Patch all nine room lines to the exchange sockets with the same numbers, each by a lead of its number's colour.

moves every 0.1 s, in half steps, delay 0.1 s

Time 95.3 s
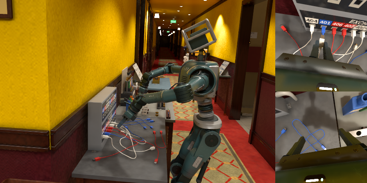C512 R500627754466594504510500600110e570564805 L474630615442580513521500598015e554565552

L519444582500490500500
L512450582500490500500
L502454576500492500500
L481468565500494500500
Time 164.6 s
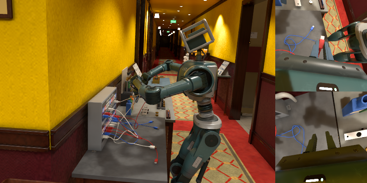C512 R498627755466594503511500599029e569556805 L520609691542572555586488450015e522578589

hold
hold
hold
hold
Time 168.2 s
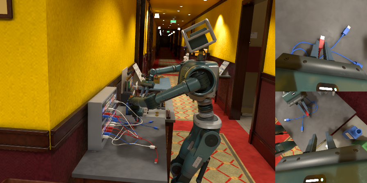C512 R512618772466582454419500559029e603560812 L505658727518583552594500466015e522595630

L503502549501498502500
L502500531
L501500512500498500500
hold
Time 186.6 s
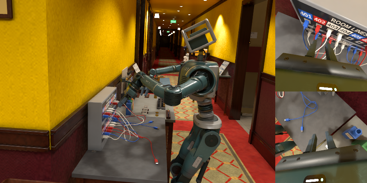C512 R512618772465582454419499559029e603561812 L475604622441580494489500599029e543572560

L573564426499436498500e532510479
L573566426499436498500e530510481
L573566428499436498500
L573566428502436499500
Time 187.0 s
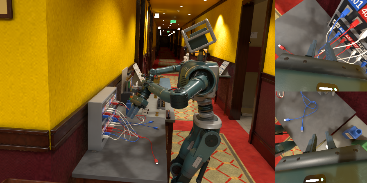C512 R512618772465582454419499559029e603561812 L493619603453581465439500580029e552575555

L574566430502438499500
L576564431499438498500
L576564431499436498500
L575564434502436499500
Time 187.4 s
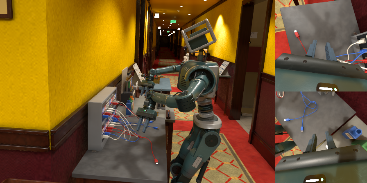C512 R512618772465582454419499559029e604561812 L508632589473582449412500547029e558576552

L574562436502440499500
L564552447500448500500
L549540459500460500500
L525522479500478500500
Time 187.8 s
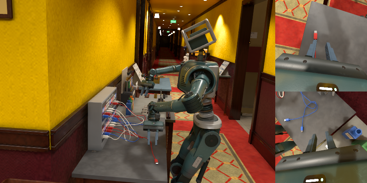C512 R512618772465582454419499559029e604561812 L523645576498582443400500504029e566576549

L507506496
hold
hold
L500516492502500499500
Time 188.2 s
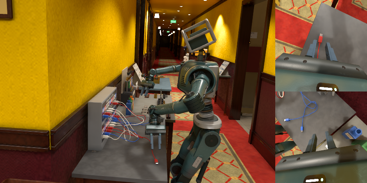C512 R512618772465582454419499559029e604561812 L527648573504582443400500494029e567576548

L502532485
L503540481502498501500
L501542481
L502538483502500499500
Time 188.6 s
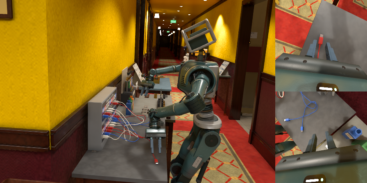C512 R512618772465582454419499559029e604561812 L527654570504583444400500493029e568576548

L503532489502500499500
L500524492
L498516494
L501508498
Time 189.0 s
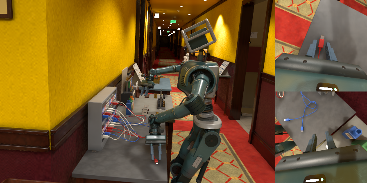C512 R512618772465582454419499559029e603561812 L527662567504583445400500493029e568578548

hold
L500500500
L498500501500500500471
hold
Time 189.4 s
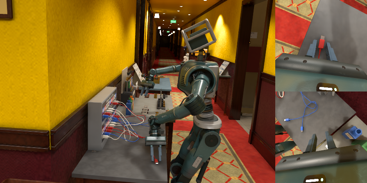C512 R512618772465582454419499559029e603561812 L527663567504583445400500493029e568578548

L500500500
hold
hold
hold
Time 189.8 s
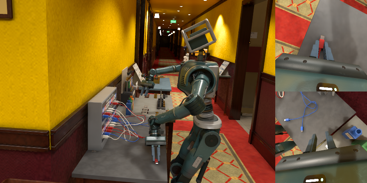C512 R512618772465582454419499559029e603561812 L527663567504583445400500493015e568578549

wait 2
L499492519
L496476538e483500505
L490444546500508500500e484490502
L484416546500516500500
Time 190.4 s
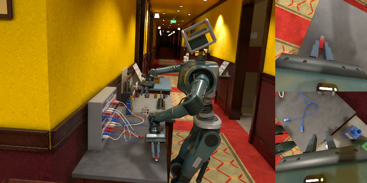C512 R512618772465582454419499559029e603561812 L527659572503583445400500494015e566579549

L475408553499532498500
L463412562498548499500
L454418573496556501500
L452428582498558501500
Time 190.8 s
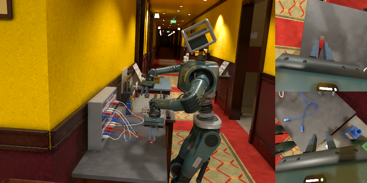C512 R512618772465582454419499559029e603561812 L520639585488583446403500522015e563576550

L452434590498558501500
L454442596498556501500
L455448600500554500500e435506541
L456452603500554500500e434500545
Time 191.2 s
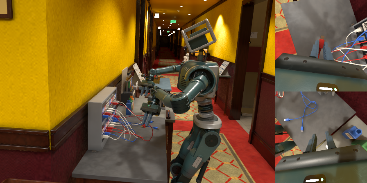C512 R512618772465582454419499559029e603561812 L509623608463582457425500566015e548580559

L457456605501554502500e433484550
L457462605501554502500e437474549
L453466608500554500500
L451472609502552499500
